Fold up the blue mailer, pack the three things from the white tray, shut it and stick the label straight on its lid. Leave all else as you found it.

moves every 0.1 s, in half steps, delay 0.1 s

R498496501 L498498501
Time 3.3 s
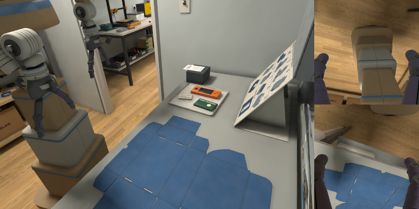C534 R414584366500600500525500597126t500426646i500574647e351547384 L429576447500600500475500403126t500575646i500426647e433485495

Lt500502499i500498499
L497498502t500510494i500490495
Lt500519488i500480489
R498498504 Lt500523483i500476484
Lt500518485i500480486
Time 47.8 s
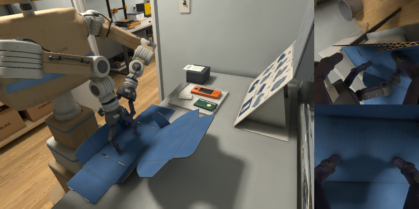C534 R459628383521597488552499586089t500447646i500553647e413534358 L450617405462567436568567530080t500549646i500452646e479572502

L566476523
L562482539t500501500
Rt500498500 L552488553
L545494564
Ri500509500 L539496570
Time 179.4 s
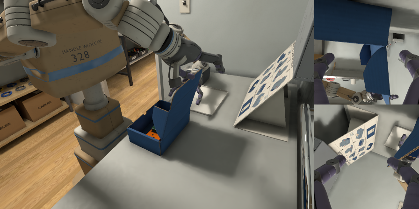C534 R535554371563566540425541551070t500456646i500543646e433514367 L520611421454523414589515457111t500564646i500436647e517563523

R548514572486508498500 L474508467492500503500
R513532542494506502500e516518530 L473504465494498502500
R486548522499504506500e495504486 L471504466494498502500
R465536520504502509500e485490464 L477502474
R452512529507500510500e479482463 L485504486497498502500
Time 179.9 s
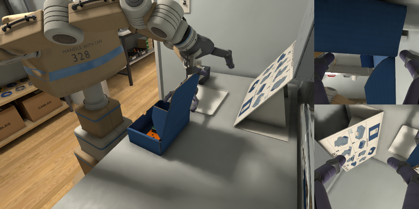C534 R539563383562571533425541552070t500456646i500543646e436516372 L514613413454517413589515456111t500564646i500436647e515569518

R442496539509500513500 L489506495
R435494543510500515500 L493508500
R429502545512498516500 L496506501
R431508544513498518500
R429516545511500519500
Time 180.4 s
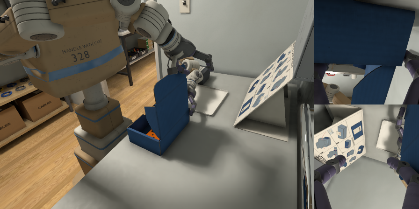C534 R525563392555574539422529555070t500456646i500543646e428511360 L513615413455516412589515457111t500564646i500436647e514571517

R430520547509500520500
R433522544508500519500 L496496501
R437526542505498518500
R441532541504498517500i500501501
R444540539503500515500i500502501
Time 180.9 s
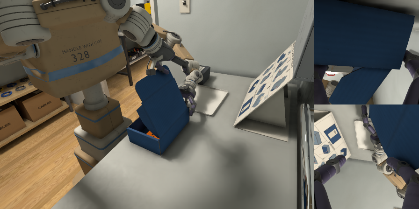C534 R507570405542580544419511557069t500456646i500542647e425512355 L513615413455516412589515457111t500564646i500436647e514571517

R448542534502500513500
R454542528502500513500
R462540522502500510500 Li500501500
R468542520504498509500i500504500e503524493 Li500502500
R473540517505498507500i500506500e502520496 Li500503500
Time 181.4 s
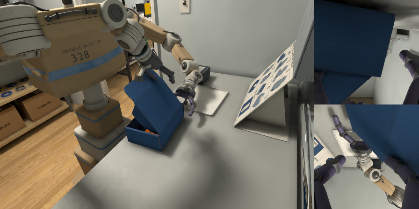C534 R497580412534582546418502558066t500456646i500539647e425518353 L512615413455516412589515457113t500564646i500435646e514571517

R479538515505500507500i500507500
R487536509503500505500 Li500502500
R494538502503500505500i500506500
R499538498503500505500
R502536496
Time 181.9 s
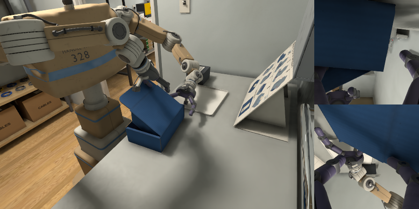C534 R494591414529582549418494557072t500456646i500545647e426524352 L513615413455516412589515457110t500564646i500438646e514571517

R505532494498500497500
R508526490496500491500 Li500500501
R514518488i500498500
R517512483498500497500i500495500 Li500499500
R522512482502500506500i500493500
